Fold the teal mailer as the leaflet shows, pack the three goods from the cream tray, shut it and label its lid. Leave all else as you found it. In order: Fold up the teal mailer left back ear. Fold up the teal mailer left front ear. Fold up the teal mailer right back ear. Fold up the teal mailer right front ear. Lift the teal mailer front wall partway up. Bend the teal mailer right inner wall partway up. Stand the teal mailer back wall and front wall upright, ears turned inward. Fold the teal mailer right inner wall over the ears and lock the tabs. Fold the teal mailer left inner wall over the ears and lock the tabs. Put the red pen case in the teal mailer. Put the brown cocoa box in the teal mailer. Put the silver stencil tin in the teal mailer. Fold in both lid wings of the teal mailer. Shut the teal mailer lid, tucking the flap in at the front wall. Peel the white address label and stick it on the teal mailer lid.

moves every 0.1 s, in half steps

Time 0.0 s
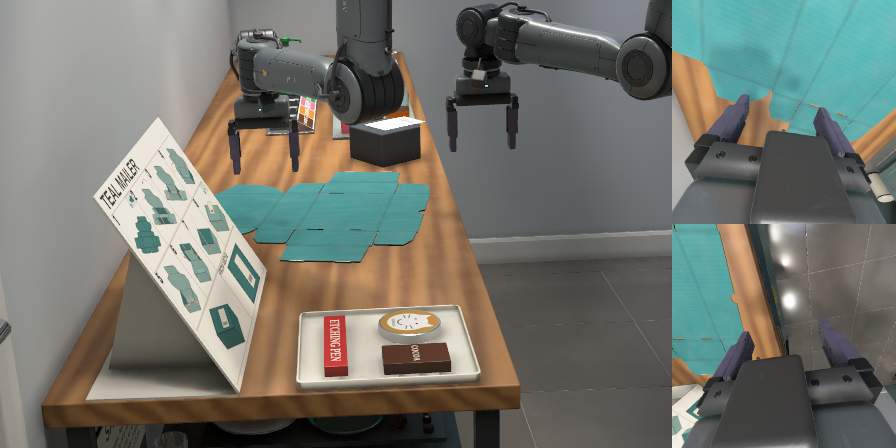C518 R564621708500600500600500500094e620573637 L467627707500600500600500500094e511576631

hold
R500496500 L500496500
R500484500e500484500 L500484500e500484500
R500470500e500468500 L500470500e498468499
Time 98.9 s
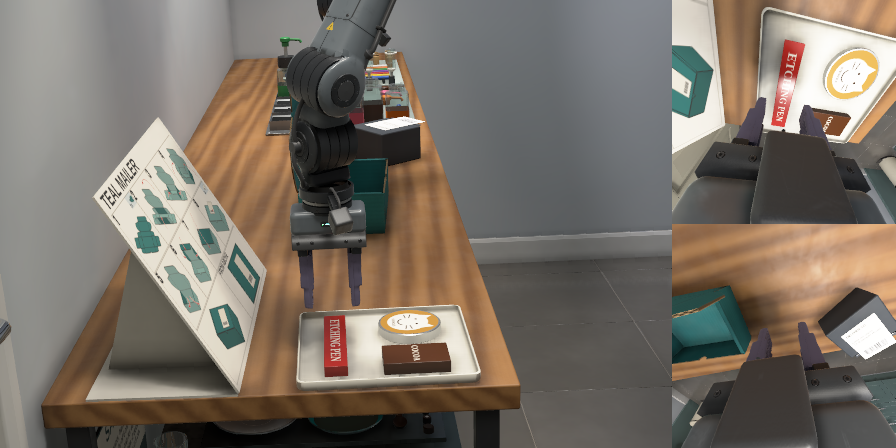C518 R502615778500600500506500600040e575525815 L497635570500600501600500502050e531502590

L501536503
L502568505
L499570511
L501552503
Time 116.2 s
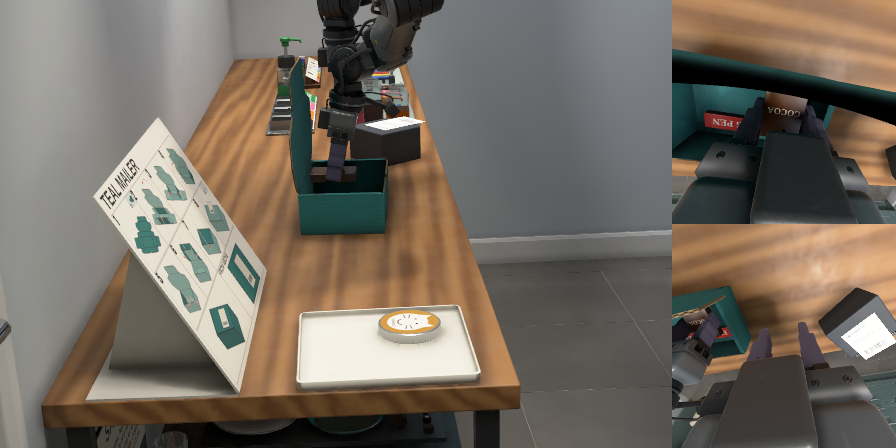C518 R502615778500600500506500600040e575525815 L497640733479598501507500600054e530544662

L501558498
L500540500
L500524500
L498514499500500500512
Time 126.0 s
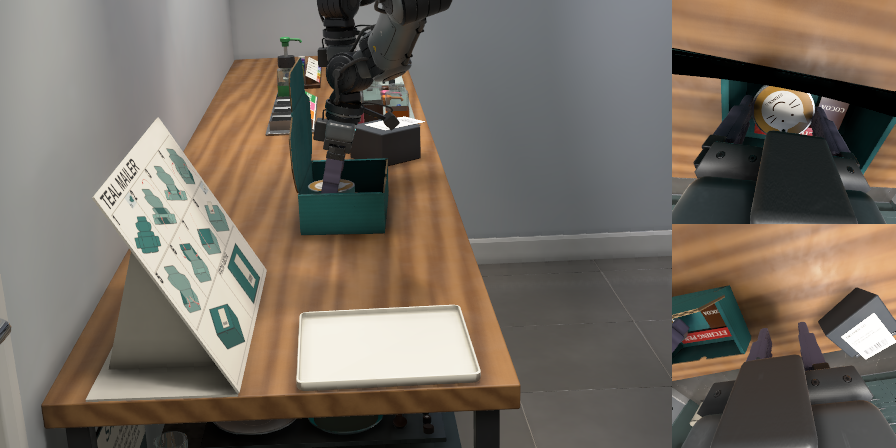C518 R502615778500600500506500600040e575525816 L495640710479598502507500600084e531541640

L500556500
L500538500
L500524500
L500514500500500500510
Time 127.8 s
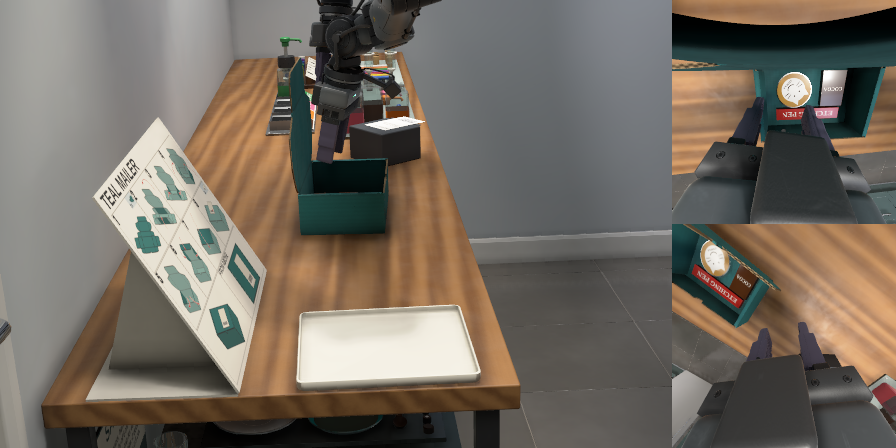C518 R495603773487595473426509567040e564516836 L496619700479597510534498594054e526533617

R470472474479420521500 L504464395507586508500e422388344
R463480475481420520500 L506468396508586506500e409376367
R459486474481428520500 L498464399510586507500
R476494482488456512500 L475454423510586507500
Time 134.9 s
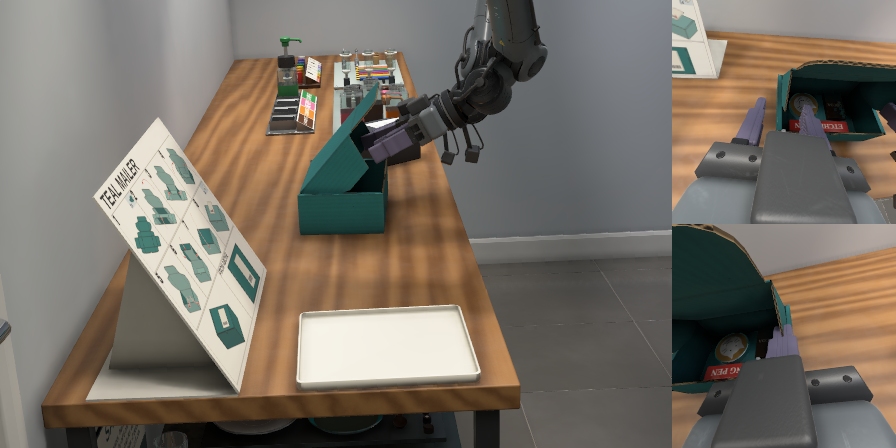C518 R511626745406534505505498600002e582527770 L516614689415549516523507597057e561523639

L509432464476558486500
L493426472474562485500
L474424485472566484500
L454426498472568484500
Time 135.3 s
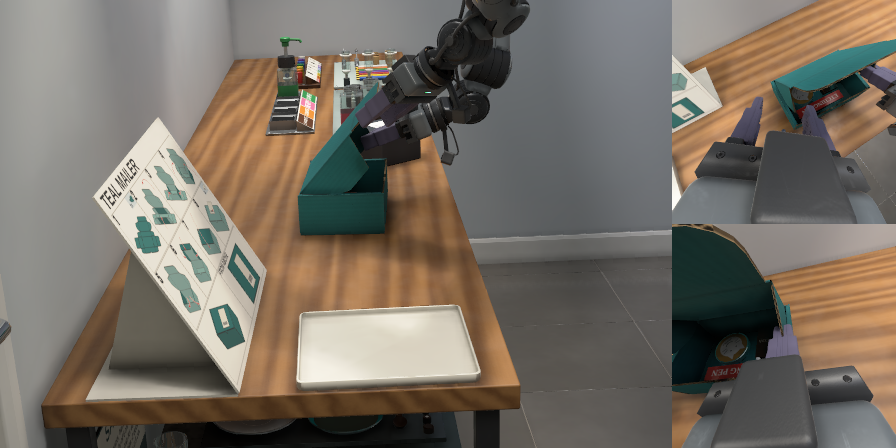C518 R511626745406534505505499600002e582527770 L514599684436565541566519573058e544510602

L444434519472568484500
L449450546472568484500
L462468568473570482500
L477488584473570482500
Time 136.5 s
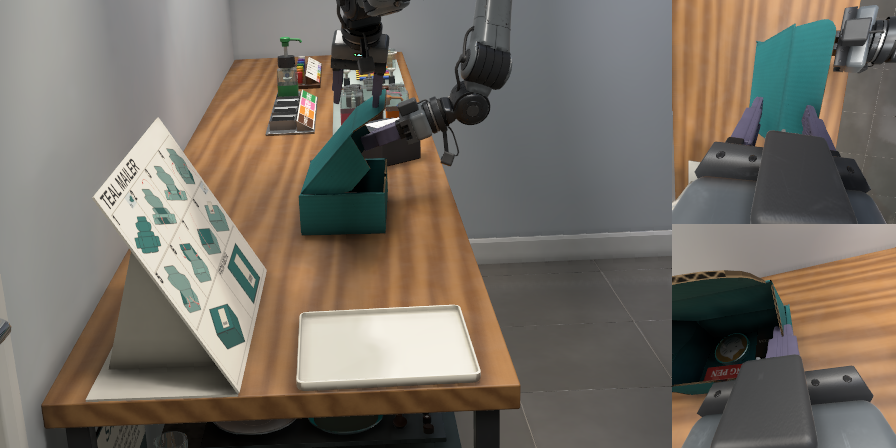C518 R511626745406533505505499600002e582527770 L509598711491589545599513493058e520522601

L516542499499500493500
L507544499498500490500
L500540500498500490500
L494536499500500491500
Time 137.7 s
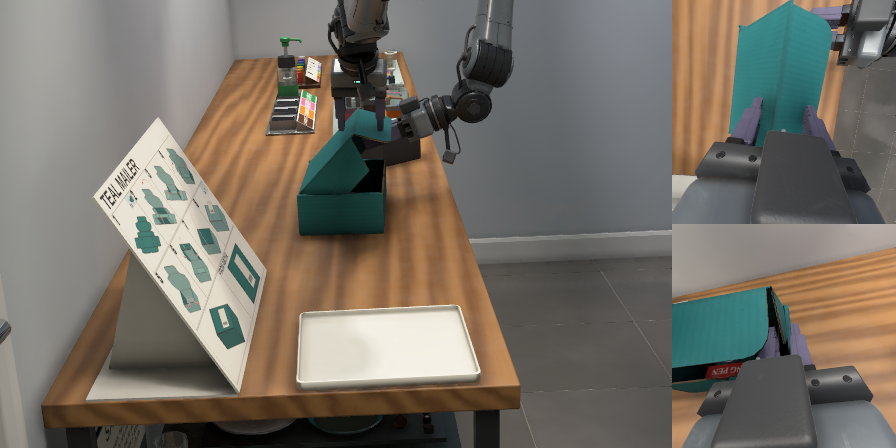C518 R514624746406534506506498600020e583526770 L510609711500590544600503493058e517525604

R567472546497498492500
R536480577491494473500 L497502501
R491488591485490457480
R452496581484488450500
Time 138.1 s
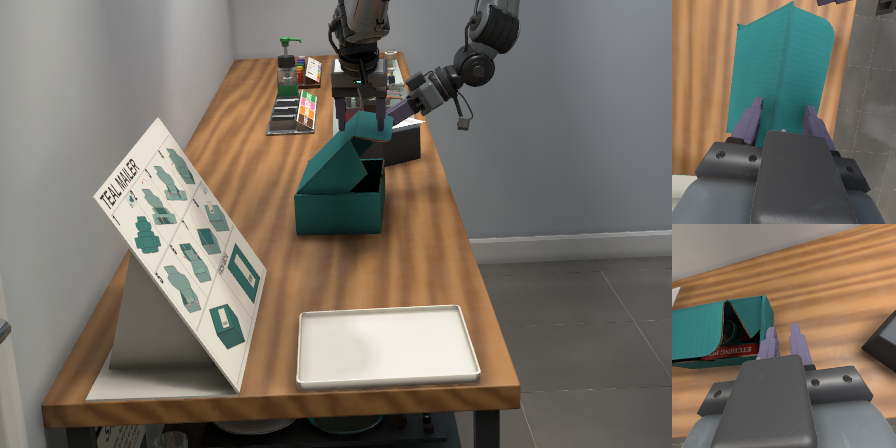C518 R519621762416555498501506600020e594515791 L511609711500590544600503493058e517525604

R424502556484488446500
R405506532482488445500
R399510516482486445500
R401512507482486445500
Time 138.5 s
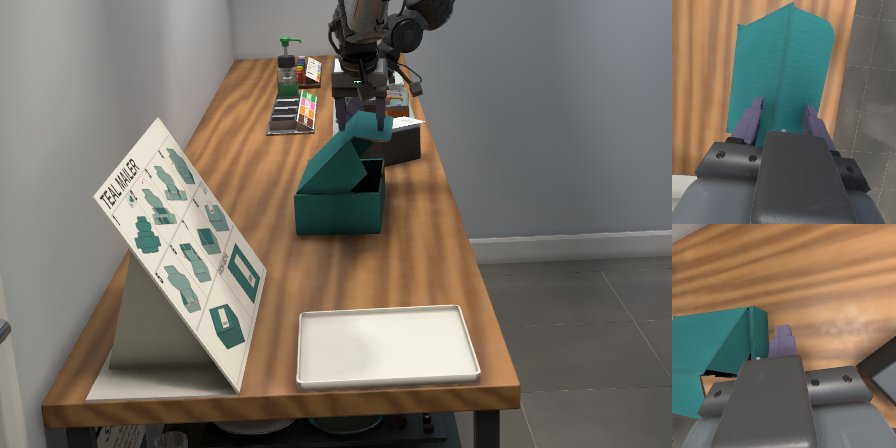C518 R498622769446582482496519598000e586515813 L511609711500590544600503493058e517525604

R406514501483488447500
R417518484486490451500
R430524466486490451500e371580504
R448530442485488448500e356584477
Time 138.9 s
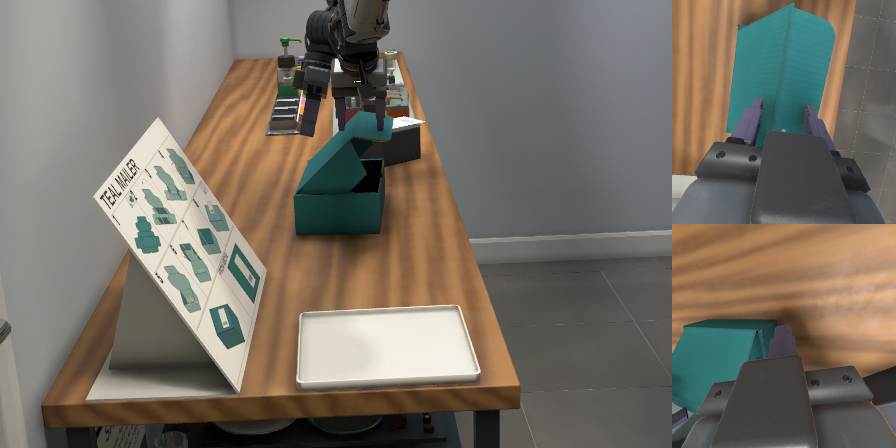C518 R481626764481593469498531595000e563530820 L510609711500590544600503493058e517525604

R464534423484488446500e352584435
R482536400483488443500e348576406
R488534392481488442500e336554403
R491528387483490456500e357528419
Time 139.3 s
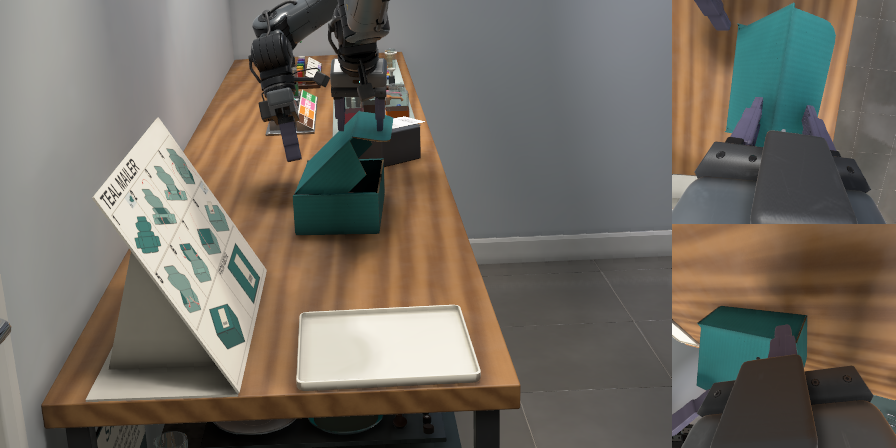C518 R477634744520589458504542591000e531545804 L510609711500590544600503493058e517525604

R495526382490494475500e403512429
R505526380497498488500
R505518380
R512512417
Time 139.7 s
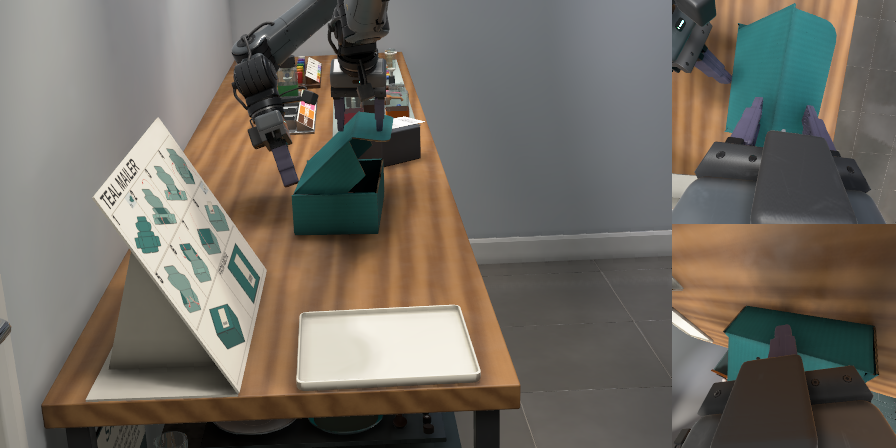C518 R477638719528586456506544590000e516547788 L510609711500590544600503494058e517525604

R522508464
R522504495 L496510503501500503500
L490522502501500507500
L487532500501500512500
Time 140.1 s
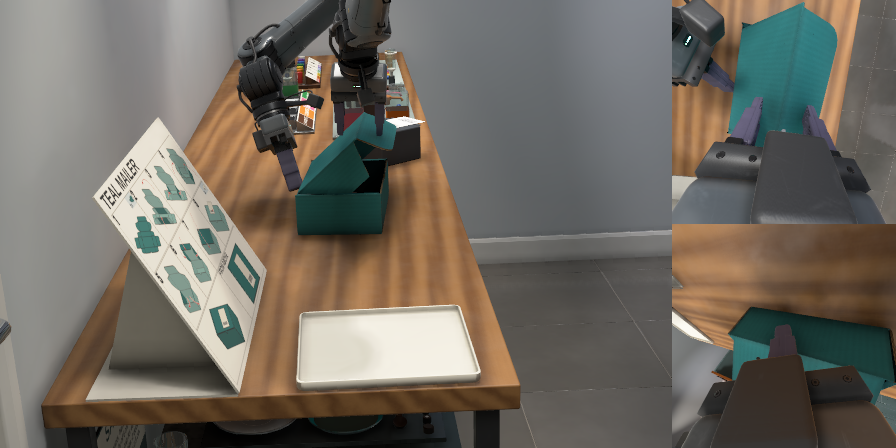C518 R479639717527586457506543590000e518548786 L510612711498590544600505493059e517525604

L486538502500500513500
L490540502501500516500
L493540501502500519500
L497538501501500521500
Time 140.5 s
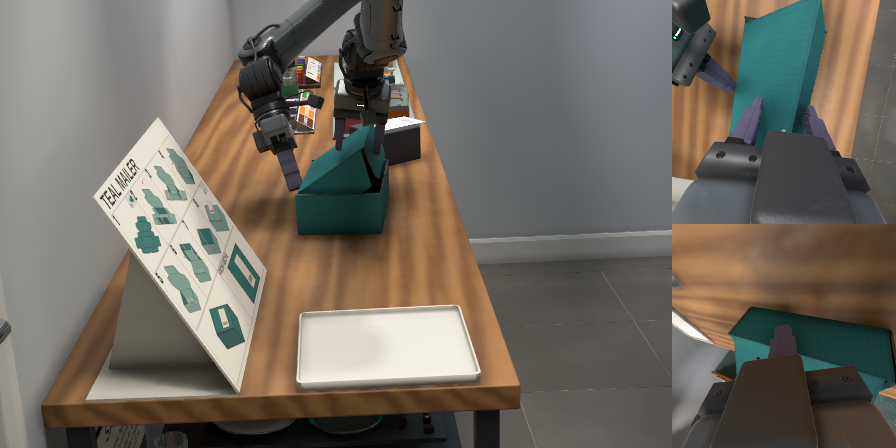C518 R479639717527586457506543590000e518548786 L509620711489588545598516493059e520528607

L502536501500498527500
L506532501503498535500
L511530501503500539517
L513516500501500512500
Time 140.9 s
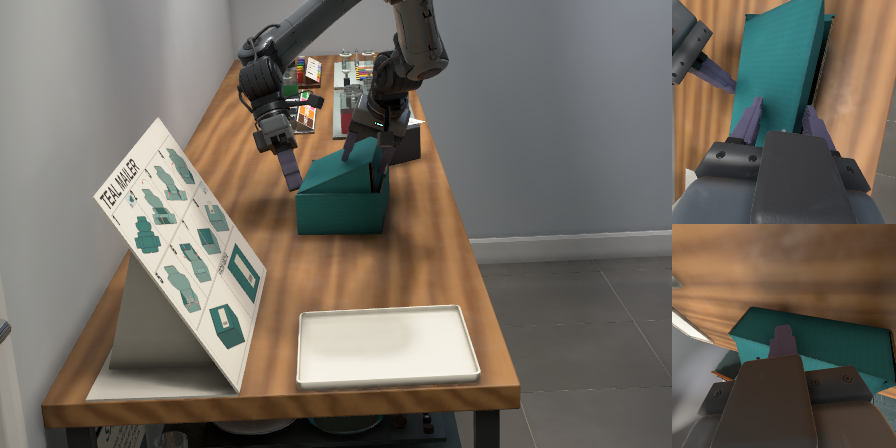C518 R479639717527586457506544590000e518548786 L511626711471583547593536494059e526530613

L513500500498500472500
L511500496495500460500
L512510497496500467500
L517514502499500475500
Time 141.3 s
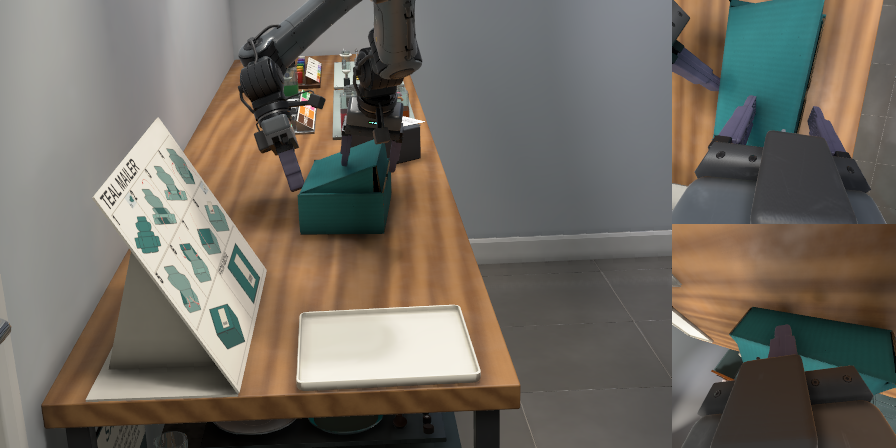C518 R480639717528586457506544590000e518548786 L513627711490589545599514494076e522530611

L515520501500500482500
L512522499500502487500
L509524500498502490500
L507520499499500493500
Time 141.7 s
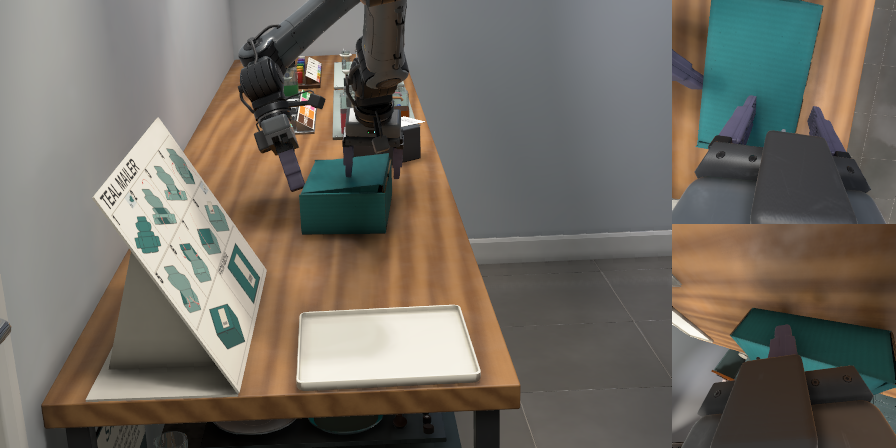C518 R480639717528586456506544590000e518548786 L515631711497590544600507493076e520531612

L506516501
L504510500
hold
hold
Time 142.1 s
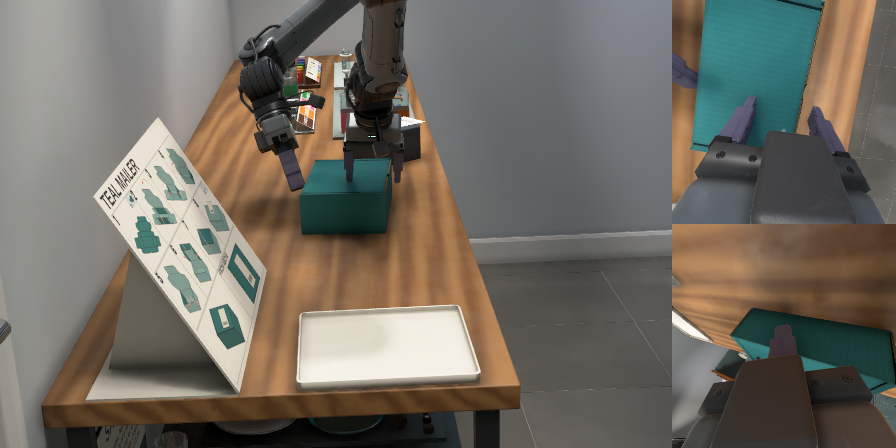C518 R480639717528586456506544590000e518548786 L515633711498589545600506493076e520532613

R491456518 L505456485
R483416539499498502500 L509418469499494497460
R489422555497482514500 L503432461497468492500
R500450564499466526534 L501468461494440486500
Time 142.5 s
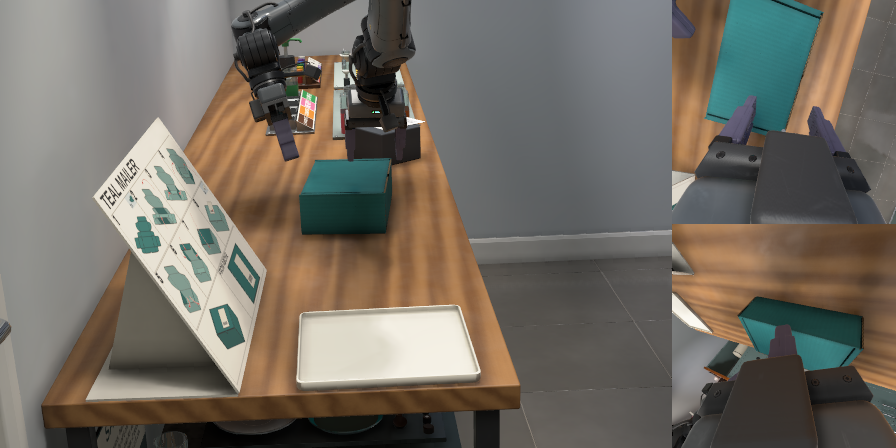C518 R478625726525587458494545589000e521547792 L516621704495590542600501510076e522525605

R508468566496452536500 L503486461494426481500
R508476557495442542500 L501492456493424483500
R507478554493440546500 L501494456493426483500
R507480554493440546500 L503494457493426483500
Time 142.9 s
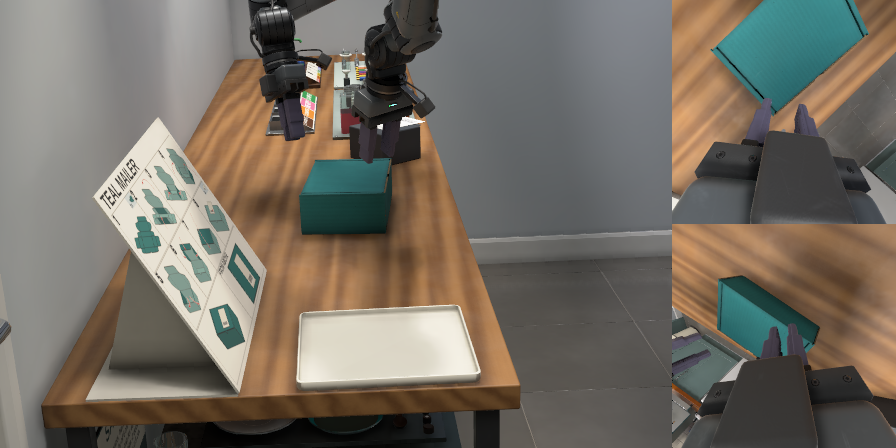C518 R479619739513592463445538575020e528544808 L516619695486594532578490562036e533519603

R509482555495440547500 L502494459493424483500
R505482554495440547500 L501494456493424483500
R506482556493440546500 L501494456493426483500
R503484557493440547500 L500494458493426483500
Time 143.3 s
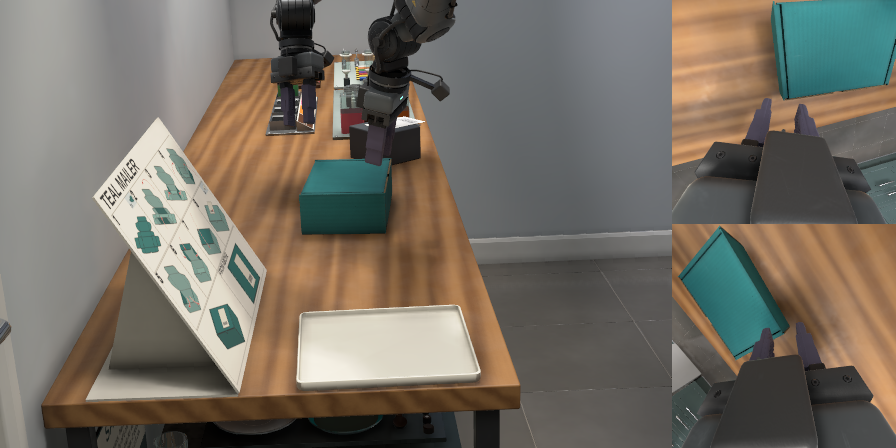C518 R481615751497592461409514539034e536535826 L517618685485597518530487594036e543515605

R503486557493438547500 L502494459493426483500e530484508
R503488557495438547500 L503494457494426481500e528484507
R499490557494440548500 L499494455494426481500e530482508
R502490556493440547500 L501494456493426483500e509488495
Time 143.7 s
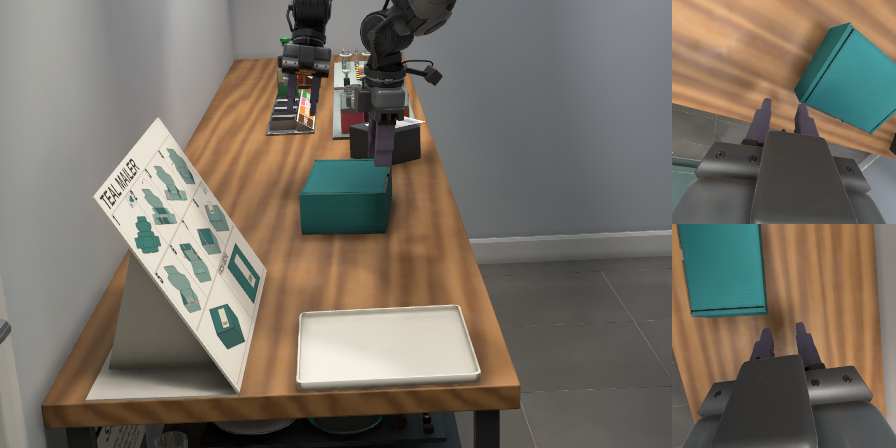C518 R481613762486588454401484500034e542522842 L517616677491599507480491598036e549511606

R502490559493440546500 L500492458493426483500e494488486
R501490558495440547500 L498494459493432483500e493486483
R499490557494440548500 L501496474496458489500e496490489
R502490556493440547500 L502498492499484497500e499498497
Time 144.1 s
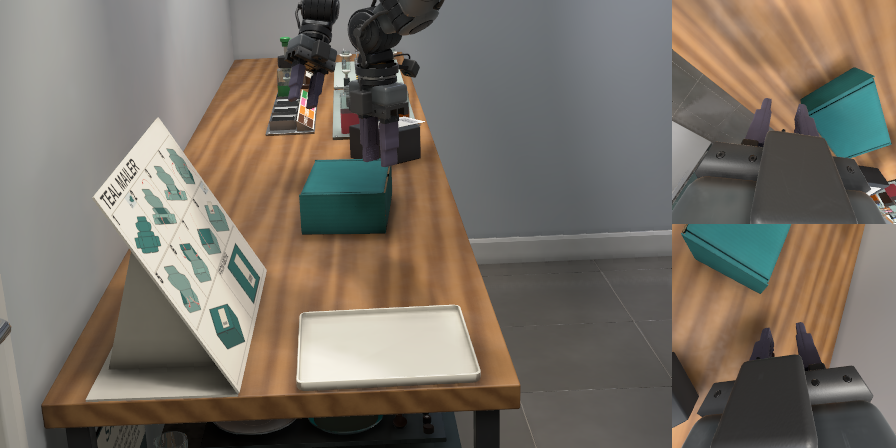C518 R482611774480579443423451460034e542509851 L517615669500600501438499579036e548508603

R501490558495440547500
R501490558495440547500
R501490554494442544500
R501492549494448539500
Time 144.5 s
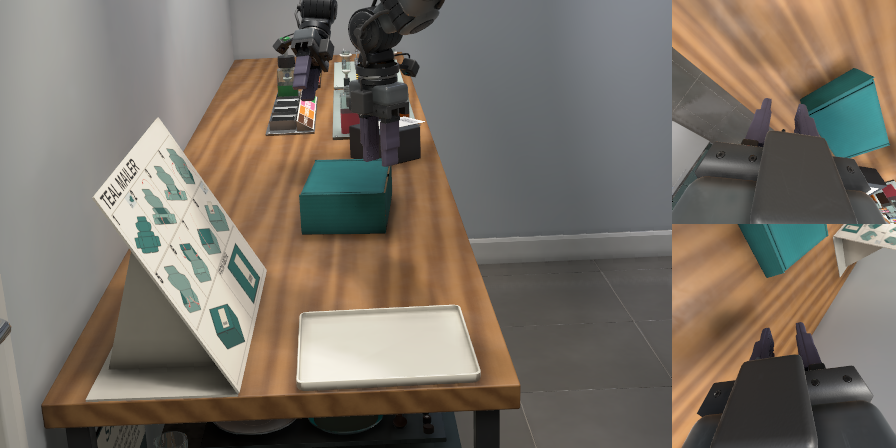C518 R482608788484569430474428436034e539502856 L517615669500600501437499578036e548508603

R502494532496466527500
R502498514498484513500
hold
hold
R500500500
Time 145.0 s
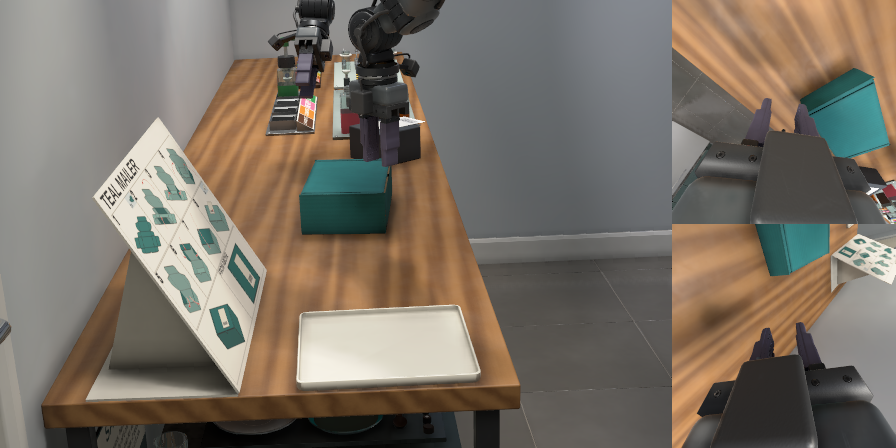C518 R482608791486567427488426434034e537501857 L517615669500600501437499578036e548508603

hold
hold
B501498494
B502495484
B503491472
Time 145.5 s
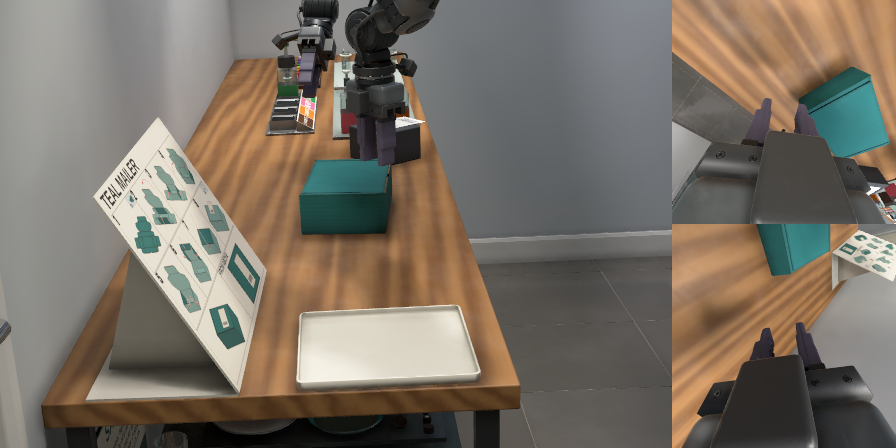C518 R484608794483567428486426435034e540501858 L516615671500600501440499580036e546508604

B504487461
B505484451
B506481443
B506478435
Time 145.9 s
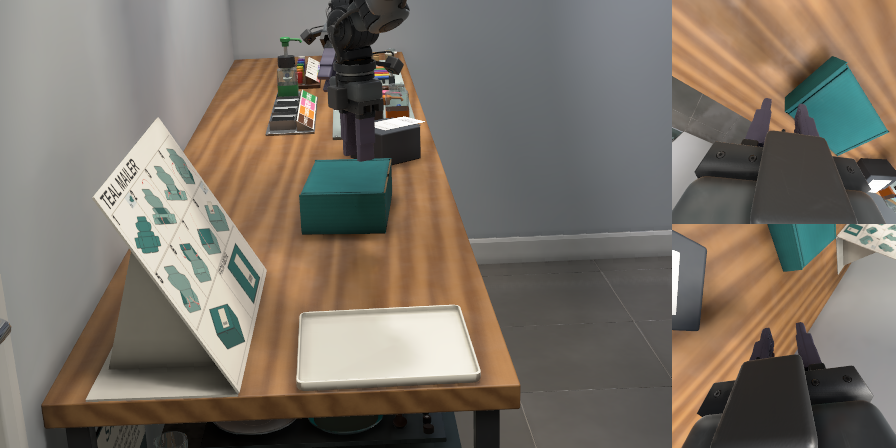C518 R496608807472567431475426438034e559501861 L507615681500600501453499588036e528508609

B506477429
B507476426
B507475424
B507474423
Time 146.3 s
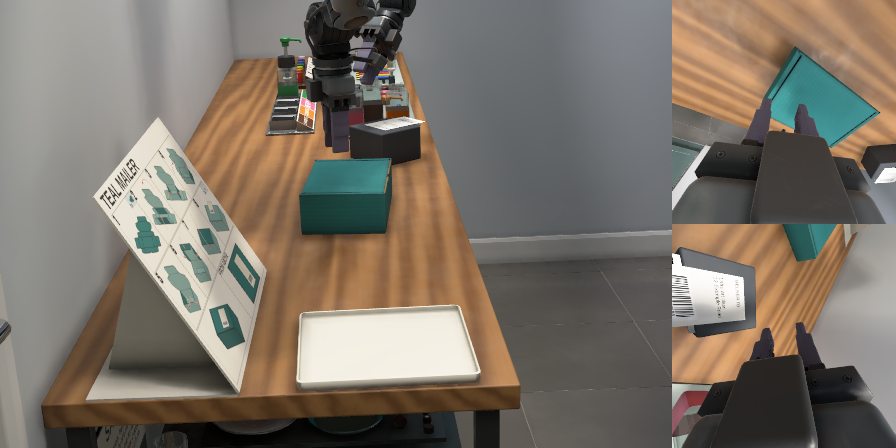C518 R516608823457567439462426445034e589501861 L498615697500600501474499597036e503508622

B507475424
B507476427
L498500499 B507478432
B506480438
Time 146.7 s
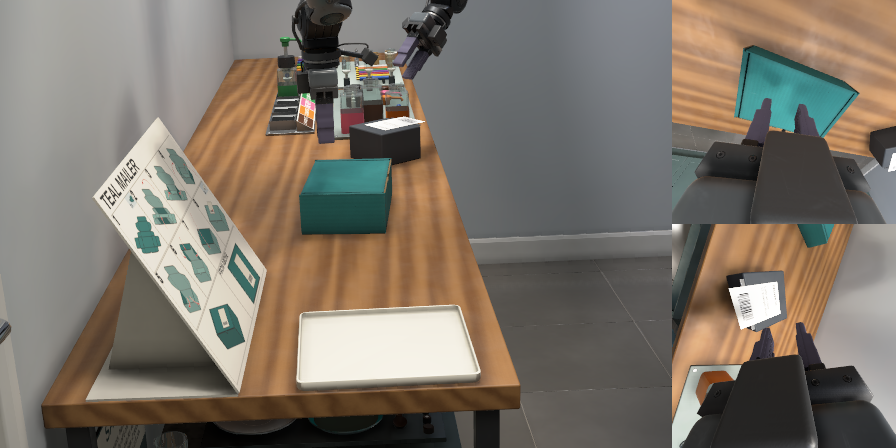C518 R538608834445567450451426455034e619501854 L494615715500600501496499600036e482508641

B505482446
B504485455
B504489466
B503493477
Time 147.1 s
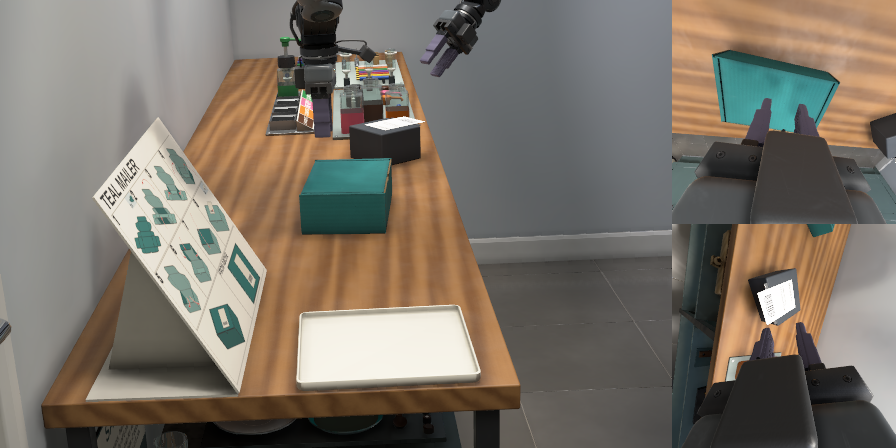C518 R552608837439567457446426461034e636501847 L493615725500600501508499600036e470508655

B501496489
hold
hold
hold
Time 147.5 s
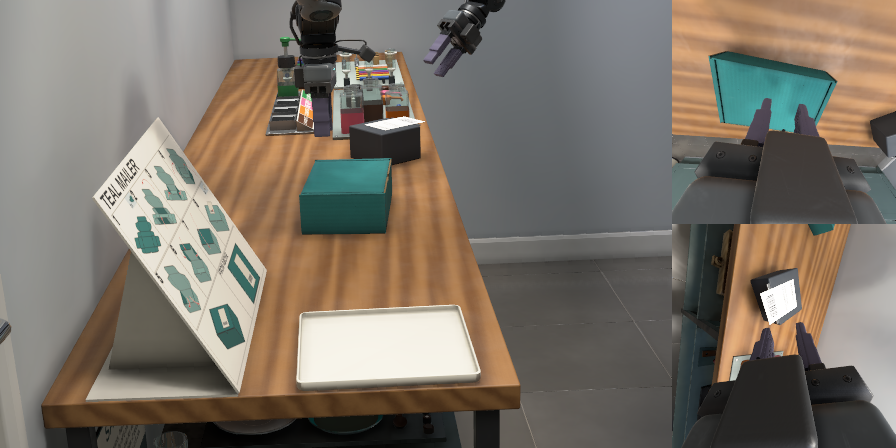C518 R553608837439567458445426462034e639501846 L493615725500600501509499600036e469508657

hold
hold
R495534497492500512500
R490568497482498523500
R482578491480498528500
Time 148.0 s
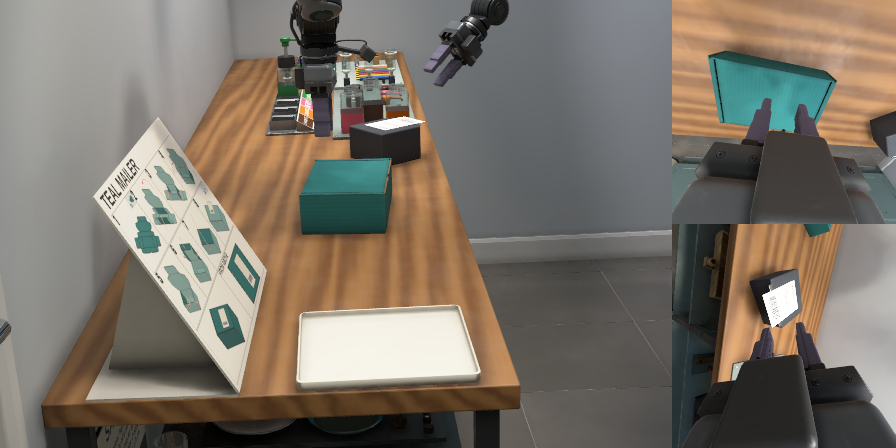C518 R553615837434559453452419466034e634510844 L493615725500600501509499600036e469508657

R480574490480500528500
R477570484481500526500
R469564481484500523500
R464548478485500522500e375562497
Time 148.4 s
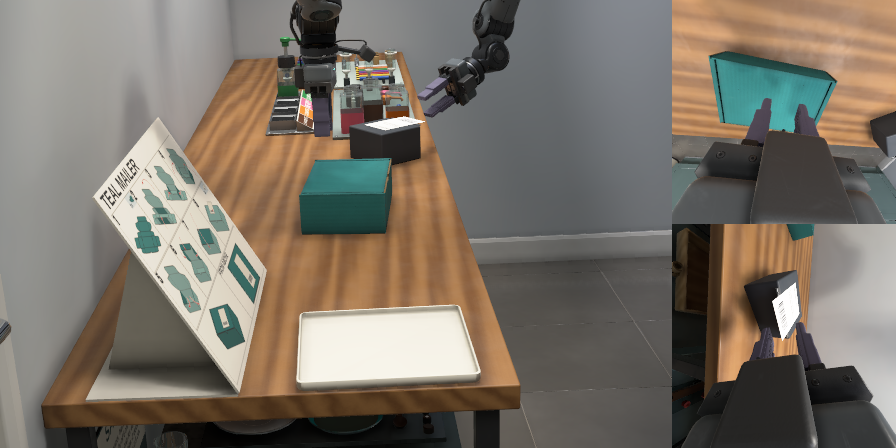C518 R548628834425539447468408478034e610529844 L493615725500600501509499600036e469508657

R461532475485500522500e384552483
R465516476491498514500e426534479
R471506477496500505466
R486502489
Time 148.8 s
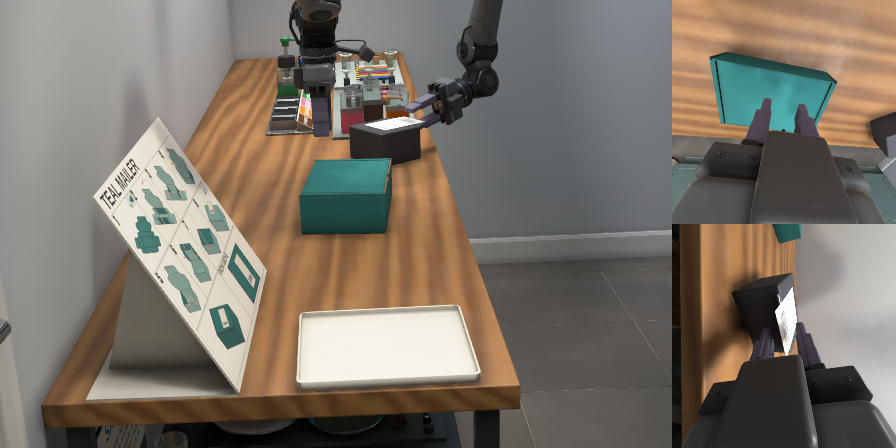C518 R539634829421524443481403486034e593536840 L493615725500600501509499600036e469508657

R495502496501500498500
hold
hold
hold
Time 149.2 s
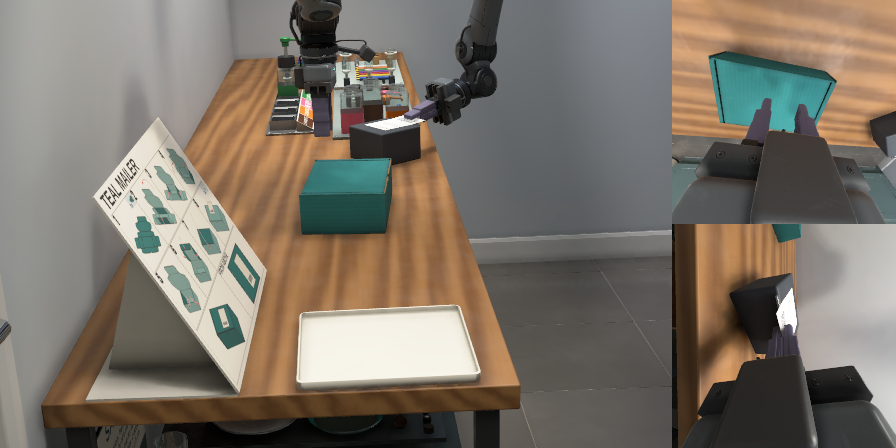C518 R538634828421523443481403487001e594536841 L493615726500600501509499600036e469508657

hold
hold
hold
R503504499504500491500
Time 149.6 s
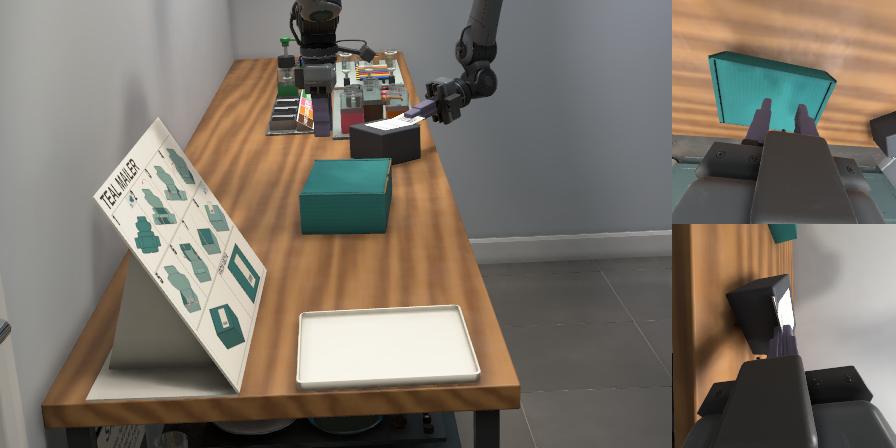C518 R538633828421522443482402487000e593536840 L493615726500600501509499600036e469508657

R504492500507500490500
R507478503507500490500
R513468506507500490500
R518460513507500490500
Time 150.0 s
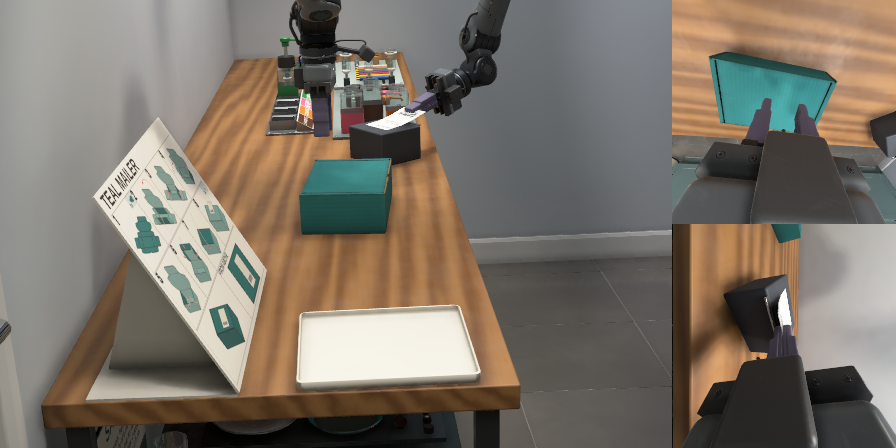C518 R539630828422529444477404483000e607531842 L493615725500600501509499600036e469508657

R518454513506500492500
R517448515
R515446505
R497462461500508500500
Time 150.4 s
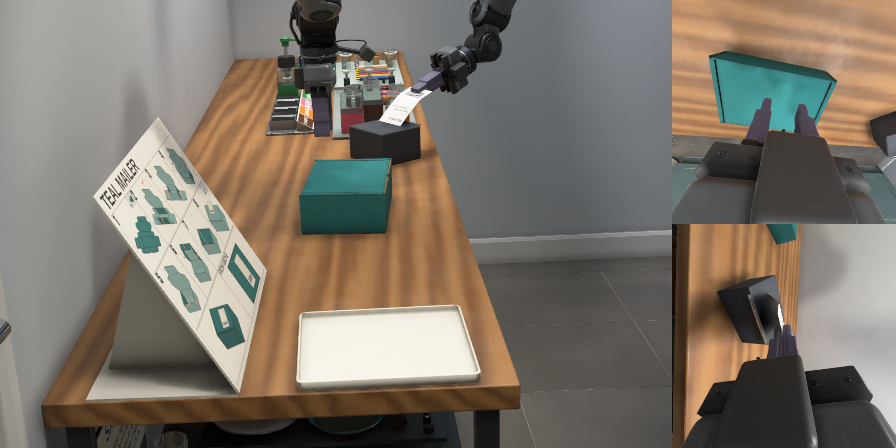C518 R543620831424534445472406480000e621522843 L493615725500600501509499600036e469508657

R476478413500518500500
R468488387497522501500
R468488391499522502500
R467490393500522500500e533510414
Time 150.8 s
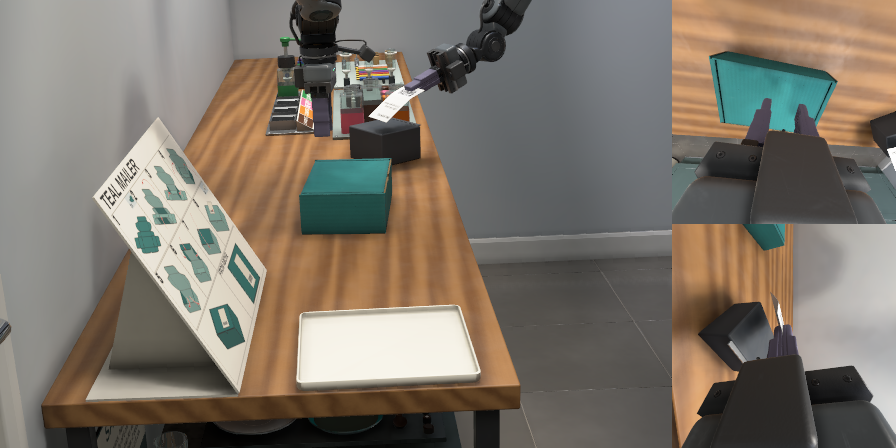C518 R538615812418534455470406484000e633522828 L493615725500600500509499600036e469508657

R466492390500522500500
R467496389500522500500
R468498391500522500500
R468498391500522500500
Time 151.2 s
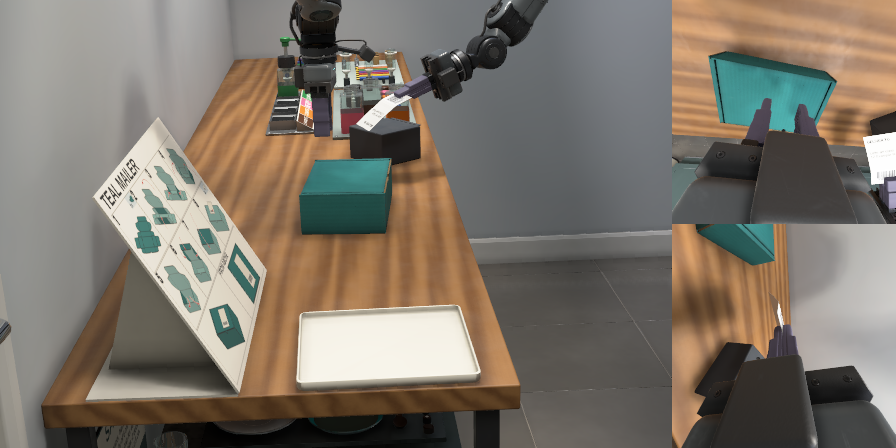C518 R530613786411534471467406490000e636525809 L493615725500600501509499600036e469508657

R466498390500520500500
R466500390500520500500
R468500391500522500500
R468502391500522500500
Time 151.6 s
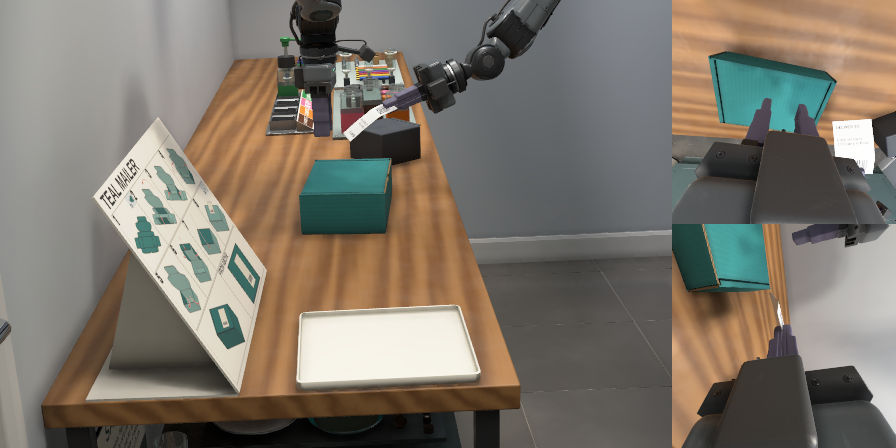C518 R522613762407534486466406495000e633528788 L493615725500600501509499600036e469508657

R468502391500520500500
R467506393500520500500
R468508391500520500500
R468510396500520500500
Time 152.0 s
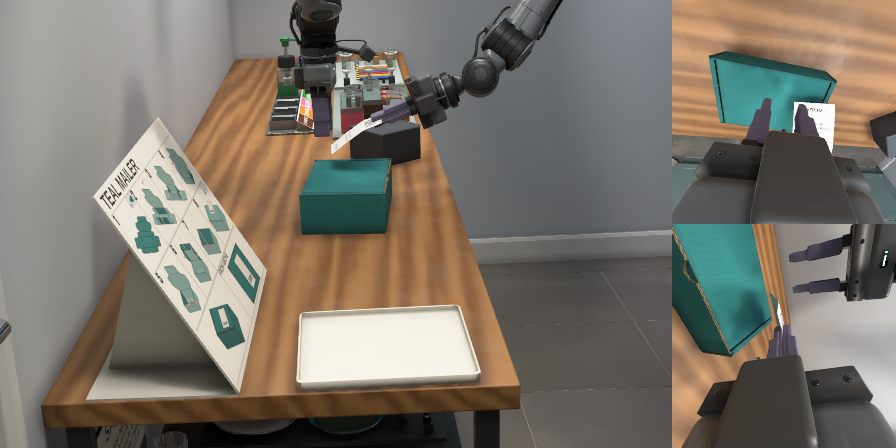C518 R515614738406534500466406500000e621529766 L493615725500600500509499600036e469508657

R471512408500518500500
R482508440501512498500
R493504474
R501502494
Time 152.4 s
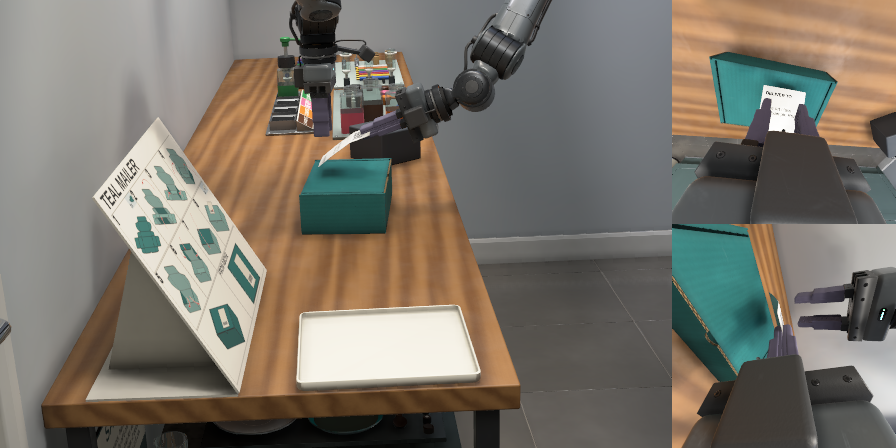C518 R511616724407534509466406503000e610528754 L493615725500600501509499600036e469508657

R500502500500500500500
hold
R500500500
R502504501
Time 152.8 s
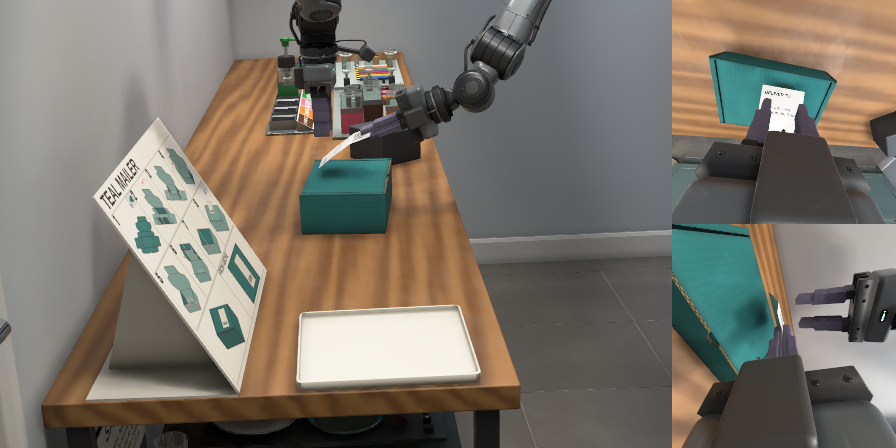C518 R511616724406534509466406503000e609528754 L493615725500600501509499600036e469508657

R504522500
R504542500 L500504500
R506546501 L500520500
R509540500 L501538503
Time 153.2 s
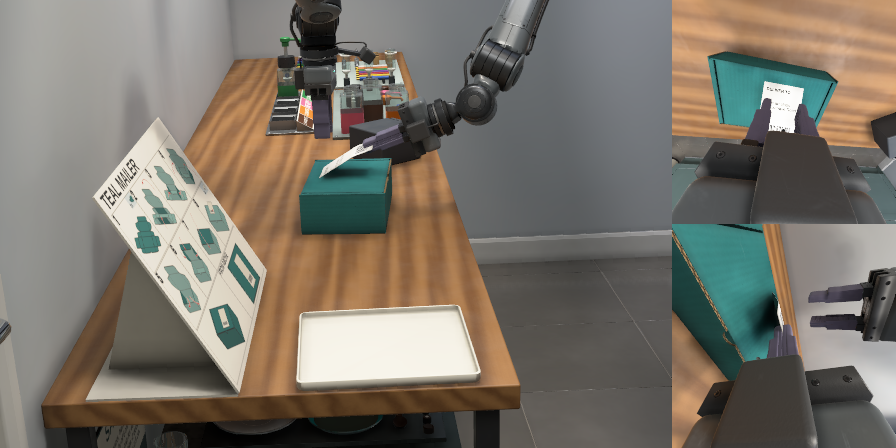C518 R512623724406534509466406503000e603531754 L493617725500600500509500600036e470509657

R511532501 L503546504
R509526500 L502546501500502500500
R504520500 L503546499
R503512499 L502546501
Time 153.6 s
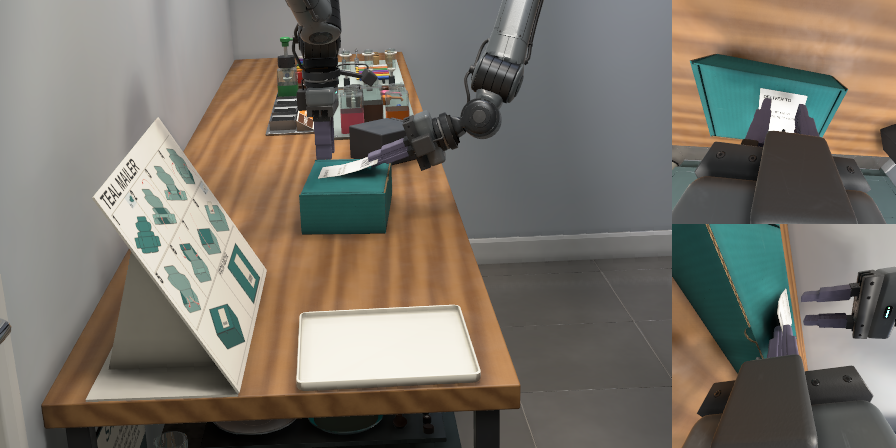C518 R514629724406534509466406503000e597534755 L493627726500600500510500599036e473514660

R502506501 L502538501
L501528503
R498500499 L500520500
R498500499500500500513 L498514499499500502500
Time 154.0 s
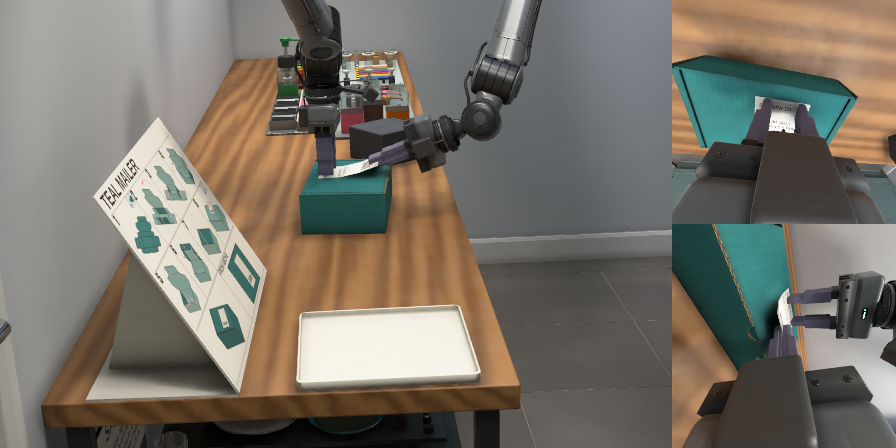C518 R514630724406534509466406503000e596534755 L494634726500600500510500599036e476517663

L498508499
hold
hold
hold
